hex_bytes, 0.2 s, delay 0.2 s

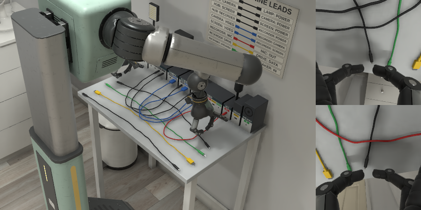R 214 1094 1254, 20 98 -9, 76 -10 64, 14, tips 0 -17 129, 23 103 129, 0 15 130, -23 103 129. L -143 1092 1657, -6 98 21, -73 10 -67, 14, tips 0 17 129, 23 -103 129, 0 -15 130, -23 -100 132. Base. Camera 1156, 1 61 79, 100 -2 0

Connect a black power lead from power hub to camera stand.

800800800800800800E39800800800800800800800800800800800800800800800800800800E2E800800800800800800800800800800800800800800800
